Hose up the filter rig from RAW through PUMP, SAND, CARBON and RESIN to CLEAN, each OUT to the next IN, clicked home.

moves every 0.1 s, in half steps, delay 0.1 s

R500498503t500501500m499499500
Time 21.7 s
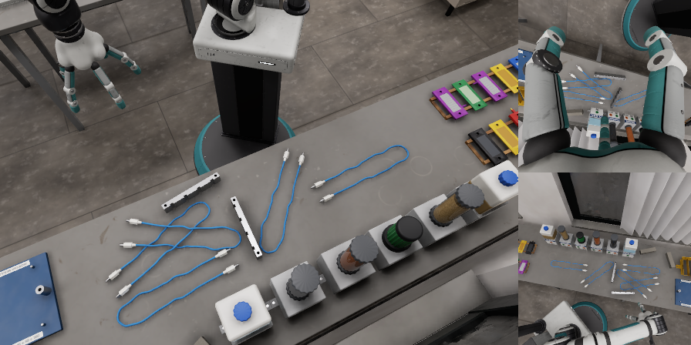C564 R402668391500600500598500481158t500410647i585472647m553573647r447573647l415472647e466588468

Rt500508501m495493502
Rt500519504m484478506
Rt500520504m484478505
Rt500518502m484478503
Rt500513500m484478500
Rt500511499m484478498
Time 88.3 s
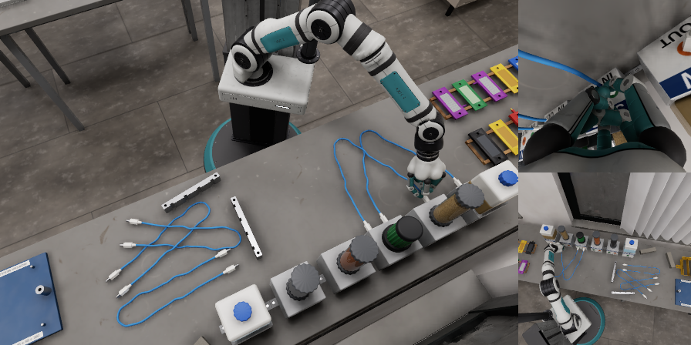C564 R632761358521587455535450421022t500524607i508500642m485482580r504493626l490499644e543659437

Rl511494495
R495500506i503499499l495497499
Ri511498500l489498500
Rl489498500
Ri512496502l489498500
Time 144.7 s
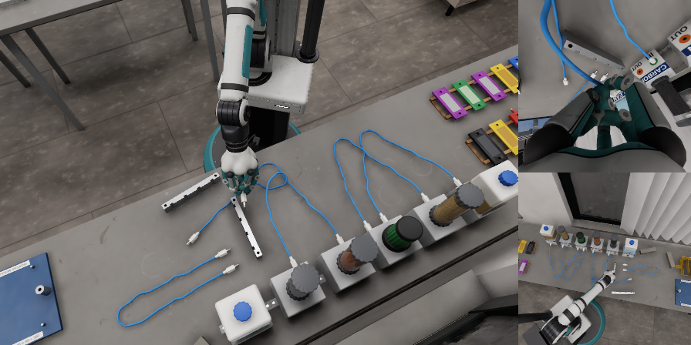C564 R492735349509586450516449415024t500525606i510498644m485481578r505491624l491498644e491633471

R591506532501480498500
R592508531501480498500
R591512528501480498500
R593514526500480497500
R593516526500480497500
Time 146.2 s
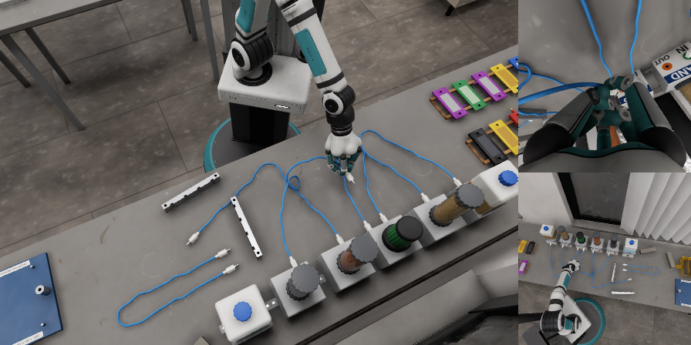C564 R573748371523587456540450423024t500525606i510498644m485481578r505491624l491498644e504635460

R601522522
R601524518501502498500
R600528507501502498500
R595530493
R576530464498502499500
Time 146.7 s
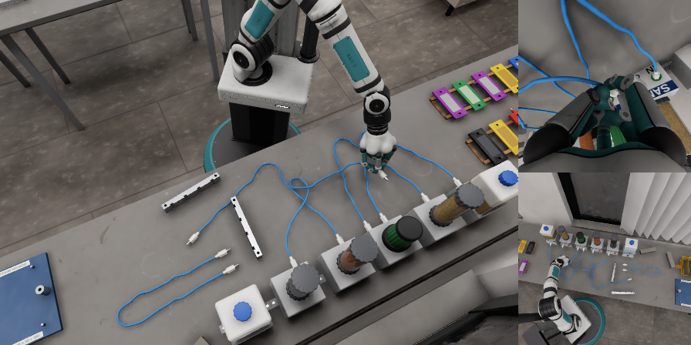C564 R598754375522587455539450423024t500525605i510497644m484481578r504491624l491498644e518639453

R552528439
R536518432
R527506440
R519500457
R511498471
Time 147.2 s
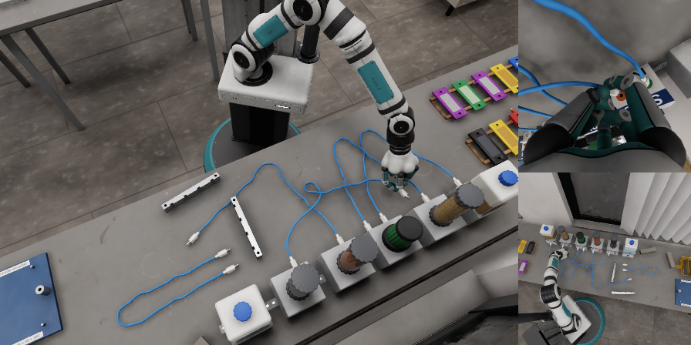C564 R613761361522586455538450422024t500525605i510497644m484481578r504491624l491498644e532649441

R504498485
R501496496
hold
hold
hold
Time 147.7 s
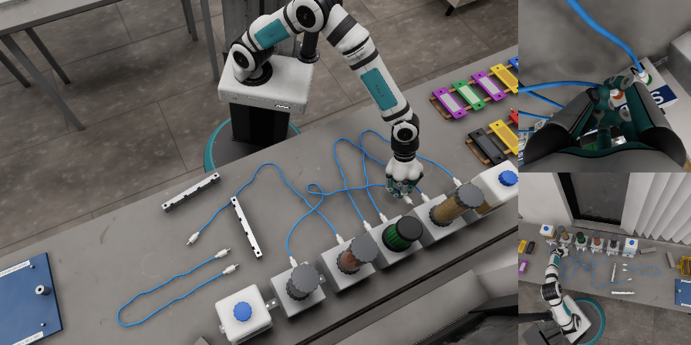C564 R615761357522586455538449423024t500525606i510497644m485481578r505491624l491498644e533651439

R497502498504508501500
R495506494508512503500
R496504495506508502500
hold
R499496502
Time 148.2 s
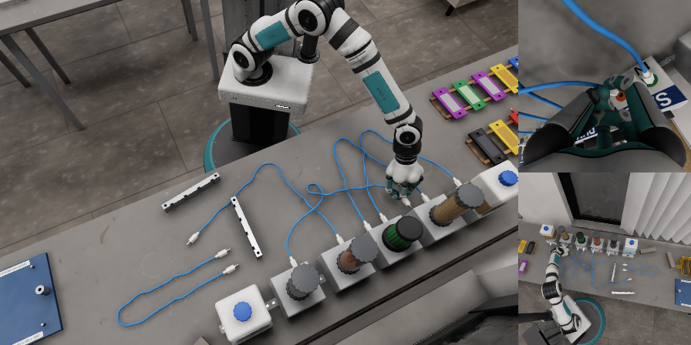C564 R614762356519588457534453418024t500525606i510497644m484481578r505491624l491498644e535653437

hold
hold
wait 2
R501496498502504501500
R506496495503508502500
R506498492503506502500
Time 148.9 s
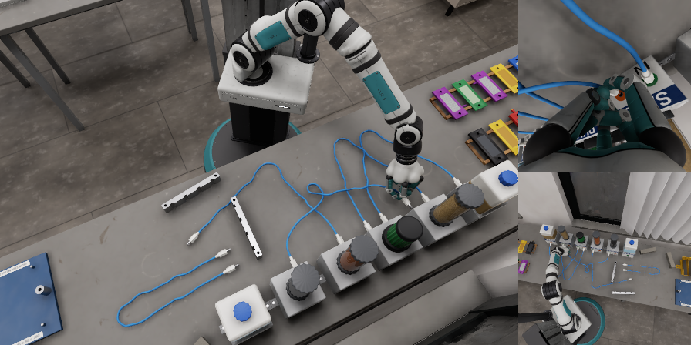C564 R615762355517589457533454417024t500525606i510497644m484481578r505491624l491498644e536654437

R504498491
R506494489496500499500
R507492490492500497500
R509492492491500496500
R508492489
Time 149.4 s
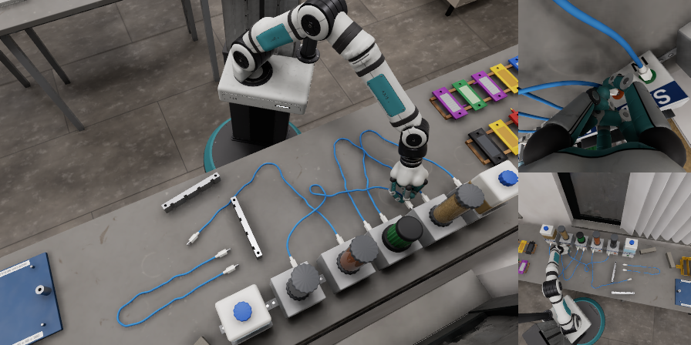C564 R617761353516588456531453418024t500525605i510495644m484481578r504491624l491497644e537655436

R504494491497498498500
hold
R501498498498500499500
R501498498
hold
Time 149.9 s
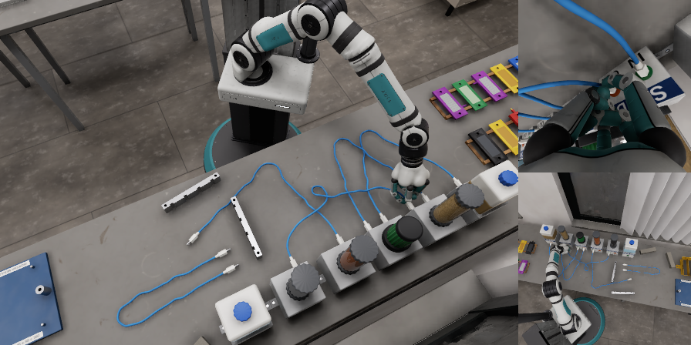C564 R618761351518587453531450419024t500525605i510494644m484481578r505491624l491495644e537655436

hold
R506494489
R508492479
R511492471
R515490466
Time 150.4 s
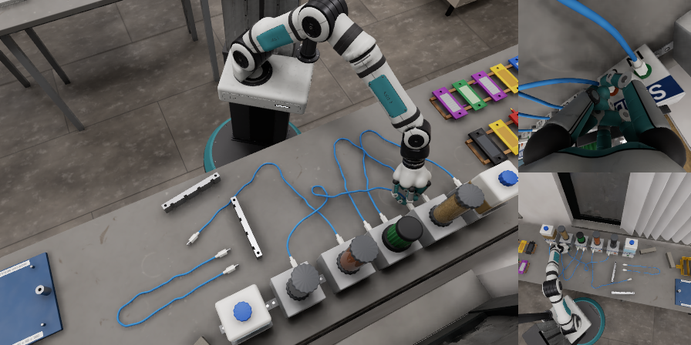C564 R618760350517587454531451419024t500525606i509489644m484481578r505491624l490491644e538656435

R516490462
R514492461
hold
R511498471
R509498474
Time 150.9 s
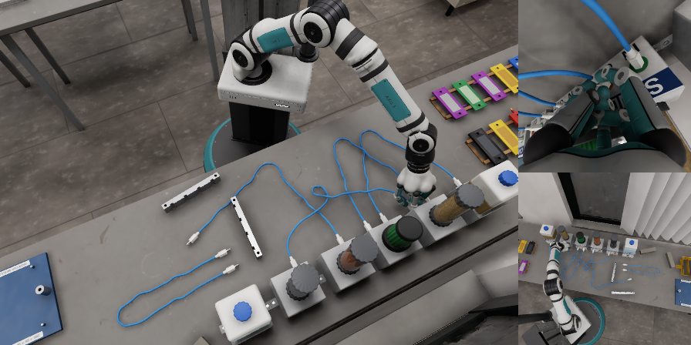C564 R620759346516588455532452418024t500525605i508478643m484481578r505491624l489480645e540659432

hold
hold
R502502491
R496506509
R490510520
R487510525
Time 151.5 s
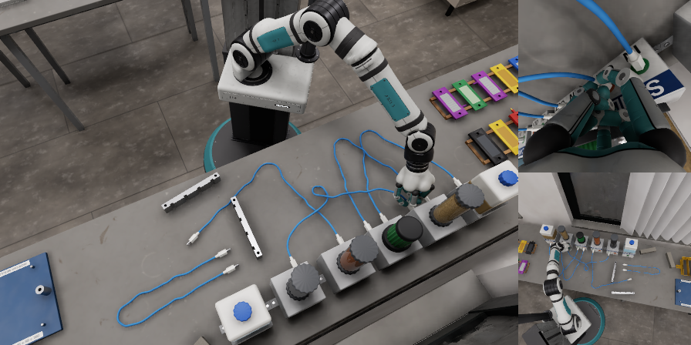C564 R619760348517587454531451419024t500525605i509485644m484481578r504491624l490487645e539658433

R490506517i487506492l514504491
R493502510i487500493l513498493
hold
hold
Ri511497500l489497500
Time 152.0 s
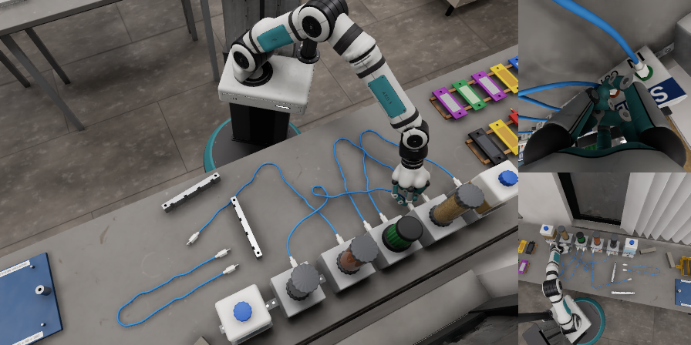C564 R618761350518586453531450419024t500525606i509496644m484481578r505491624l490498644e537655435

hold
R498498506i511497500l489497500
Ri506499501l494498501
R499498502i499501502l501499502
Ri496502503l504500503
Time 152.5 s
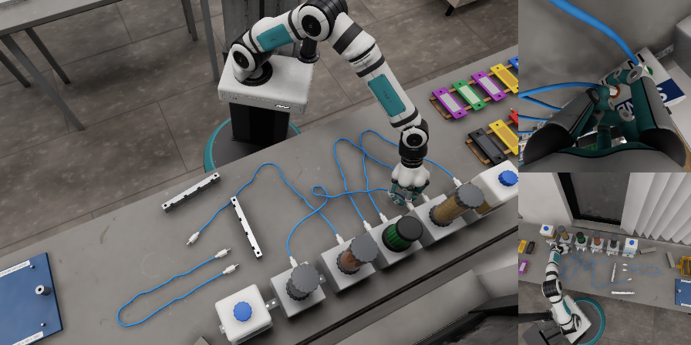C564 R618761351518586453531450419024t500525606i520493644m484481578r505491624l479495644e537655436

Rl505501502
hold
hold
R492466514500502500500i499500500l501500500
R486438529500506500500
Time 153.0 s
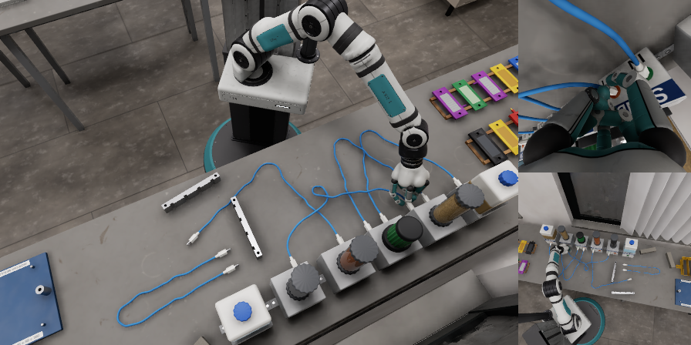C564 R618761351518587453531450419024t500525606i516495646m485481577r505490623l484495646e537655436

R477440548500518500500
R468462561500532500500
R456480559500536500500
R442490552500536500500
R430498538500538500500
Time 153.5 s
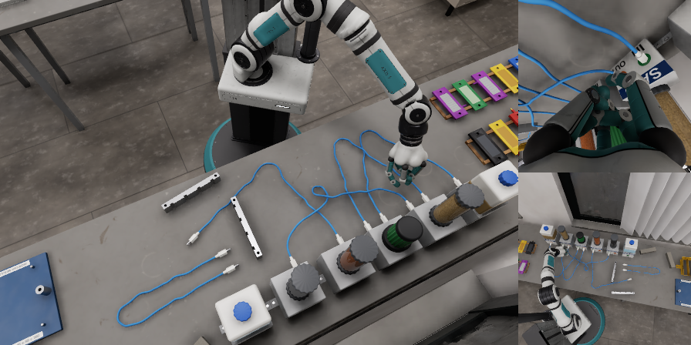C564 R609750365507586450511450414024t500525606i516495646m484481577r505490623l484495646e529646447

R424500528500538500500
R423504523502538501500
R421504519502536501500
R422504514500536500500
R422504514500538500500
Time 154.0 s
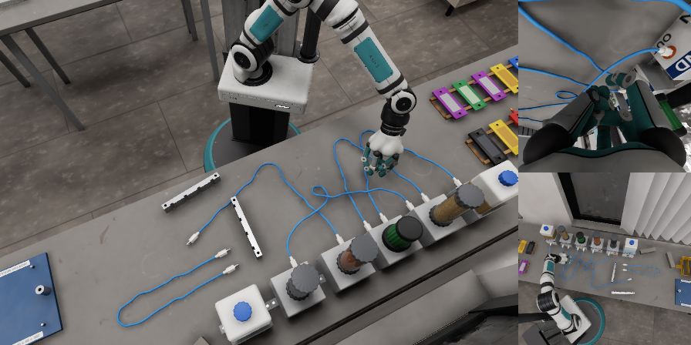C564 R590751371491587451484450415024t500525605i516495646m484481578r504491624l484495646e524642451

R422504514502538501500
R420504513500536503500
R420506513499536502500
R422504514500536500500
R426504512500530500500
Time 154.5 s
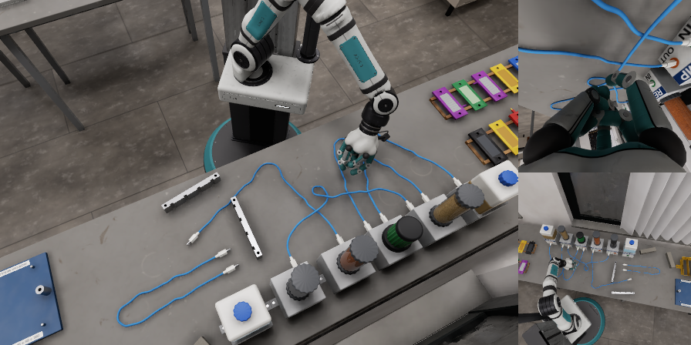C564 R566753375474586457454450427024t500525606i516495646m484481577r505490623l484495646e516639453

R436504510500520500500
R460502507502510501500
hold
hold
R500498500
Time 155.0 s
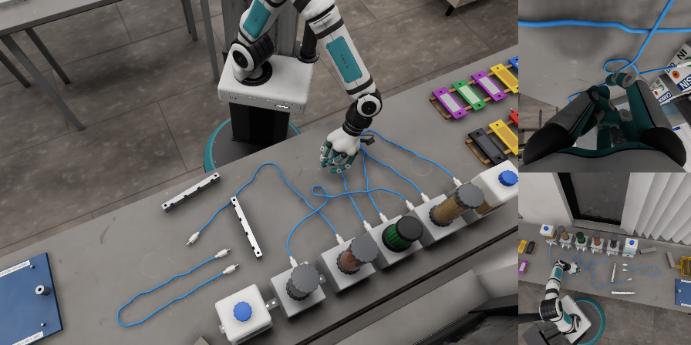C564 R555753377468587462445450433024t500525605i516495646m484481578r504491624l484495646e513638454

hold
hold
R497498500
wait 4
B502496500
B507490500
